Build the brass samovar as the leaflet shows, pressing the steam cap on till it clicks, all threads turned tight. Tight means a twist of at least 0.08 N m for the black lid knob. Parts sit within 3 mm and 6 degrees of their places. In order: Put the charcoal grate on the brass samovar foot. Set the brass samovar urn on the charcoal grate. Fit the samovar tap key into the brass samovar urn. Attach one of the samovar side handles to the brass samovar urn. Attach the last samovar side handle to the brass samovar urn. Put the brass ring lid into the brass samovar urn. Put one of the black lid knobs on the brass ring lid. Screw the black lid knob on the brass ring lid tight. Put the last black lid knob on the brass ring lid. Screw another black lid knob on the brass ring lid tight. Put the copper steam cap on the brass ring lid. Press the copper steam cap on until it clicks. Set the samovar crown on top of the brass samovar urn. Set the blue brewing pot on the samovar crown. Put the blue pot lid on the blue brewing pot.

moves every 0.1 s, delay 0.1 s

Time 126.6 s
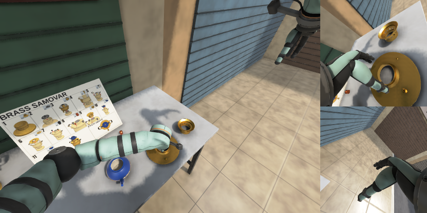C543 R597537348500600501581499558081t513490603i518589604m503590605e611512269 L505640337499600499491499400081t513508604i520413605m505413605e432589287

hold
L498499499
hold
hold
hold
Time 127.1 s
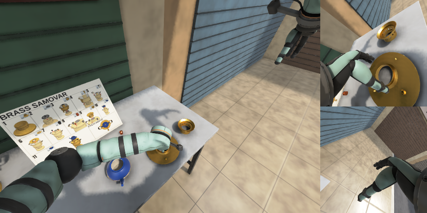C543 R597537348500600501581499558081t513490603i518589604m503590605e612512269 L505641338500600500490500400081t513508604i520413605m505413605e433589286

hold
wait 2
L498498499
L497499499
hold
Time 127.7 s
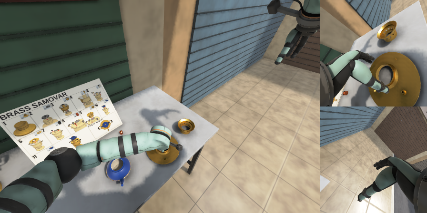C543 R597537348500600501581499558081t513490603i518589604m503590605e611512269 L505641338500600500490500400081t513508604i520413605m505413605e433589286

hold
hold
L499510500e502501500
L498521500e504505498
L498521500e504507496
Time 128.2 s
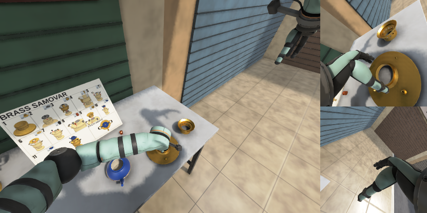C543 R597537348500600501581499558081t513490603i518589604m503590605e611512269 L505643338500600500490500400081t513508604i520413605m505413605e433590286

L499516499e504506496
L499508499
hold
hold
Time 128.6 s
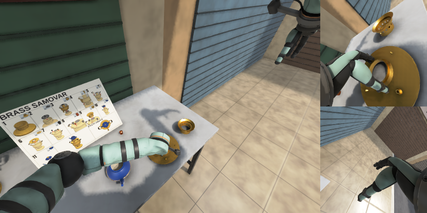C543 R597537348500600501581499558081t513490603i518589604m503590605e611512269 L504650338500600500490500400081t513508604i520413605m505413605e434592285

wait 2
Lt500492501i500506500m500505500
hold
Li500505500m500505500
Lt500495500i500505500m500505500
Lt500501500i500506500m500505500
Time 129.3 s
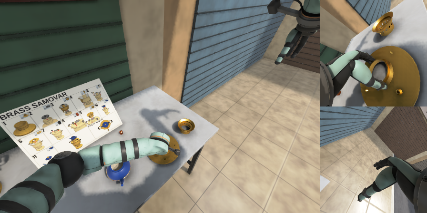C543 R597537348500600501581499558081t513490603i518589604m503590605e611512269 L504650338500600500490500400070t513501605i520419605m505418605e434592285

Li500505500m500505500
Li499500500m500505500
Li500499500m500505500
Lm500501500
Lt500487501i500508500m500505499
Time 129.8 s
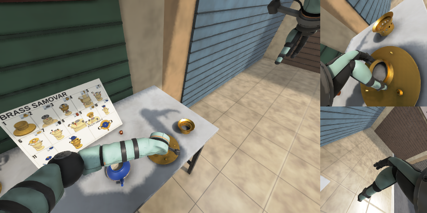C543 R597537348500600501581500558081t513490603i518589604m503590605e611512269 L504650338500600500490500400066t513502605i520423605m505424605e434592285

Lt501473499i499515500m500512498
Lt502463496i499519499m500517497
Lt502465496
Lt502465495i498519499m500518497
hold
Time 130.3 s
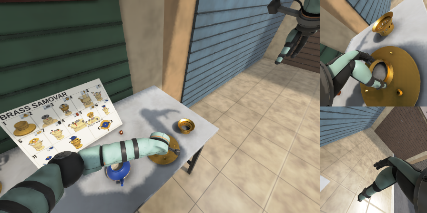C543 R597537348500600501581499558081t513490603i518589604m503590605e611512269 L504651338500600500490500400061t513499605i521425605m505425605e434592285

hold
L498484498500499500500
L496468497
L490461496500498499500
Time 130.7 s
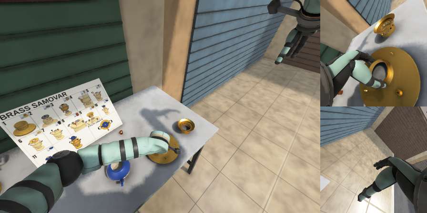C543 R597537348500600501581500558081t513490603i518589604m503590605e611512269 L504646338500600500491500400060t513499605i520425605m506426605e434592285

L481460493e478486505
L473464490500498500500e472486502
L467469489500497500500e469489498
L463474488500497500500e467490495
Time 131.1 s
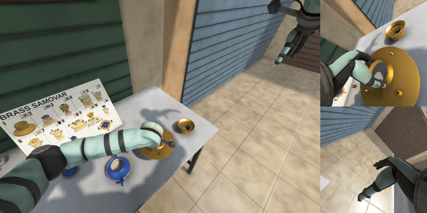C543 R597537348500600501581500558081t513490603i518589604m503590605e611512269 L495631335501600500494500400060t513499605i520425605m506425605e424586286

L461478487500497501500e465491492
L459482486499496501500e465491489
L458484486499496500500e464490487
L458485486500496500500e464489485
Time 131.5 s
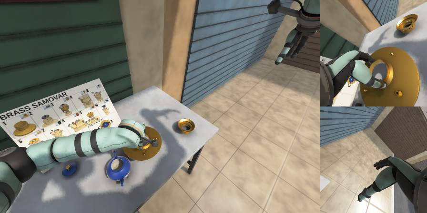C543 R597537348500600501581500558081t513490603i518589604m503590605e612512269 L478623330500600500499500400060t513499605i520426605m506425605e408583283

L458486486500496500500e465488482
L458485486499497500500
L458485486499496501500
L458486486500496501500
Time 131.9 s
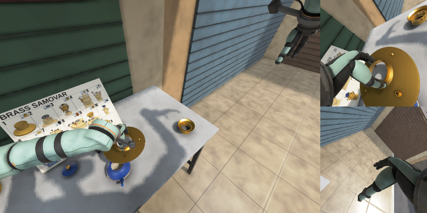C543 R597537348500600501581500558081t513490603i518589604m503590605e612512269 L460617324501600500505500400060t513499605i520426606m506425605e392577275

L458486486500496500500
L459486486499496500500
L459486486499496500500
L459485486500496500500t500465495i499518498
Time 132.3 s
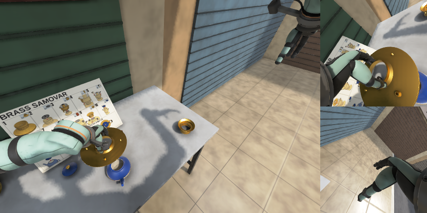C543 R597537348500600501581499558081t513490603i518589604m503590605e612512269 L442611318501600500511500401060t513499605i520426606m506425605e379569263

L459485486500495501500
L459486486500495501500
L459486486500496500500
L459486486500496500500
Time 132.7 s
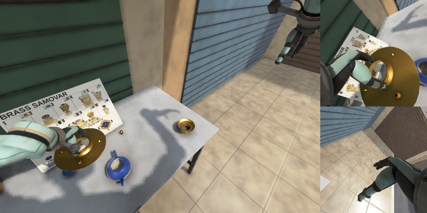C543 R597537348500600501581499558081t513490603i518589604m503590605e612512269 L424606313501600500517500402060t512499605i521426605m506425605e369558247

L460486486499496500500
L460486486499496500500t503465496
L459485486500495501500
L460485486500495501500
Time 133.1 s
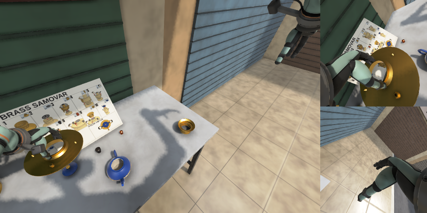C543 R597537348500600501581499558081t513490603i518589604m503590605e612512269 L406601307501600500523500403060t511499605i521426605m506425605e365541229

L460486487500496500500
L459486487500496500500
L459485486500495501500t504465496m499518497
L460485486500495500500
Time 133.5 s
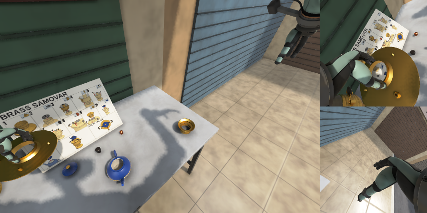C543 R597537348500600501581499558081t513490603i518589604m503590605e612512270 L388595302501600500530500405060t512499605i521426605m506426605e370522216

L460486486500496500500e512482484
L460486486500496501500
L460486486500496500500
L460486486499496500500
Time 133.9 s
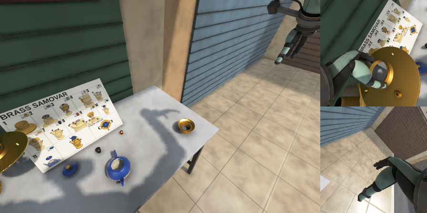C543 R597537349500600501581499558081t513490603i518589604m503590605e612512270 L370590296501600500536500407060t514499605i521427605m505426605e377512209

L460485486500497501500
L460485486500497501500
L460485486500496500500
L460486485500496500500
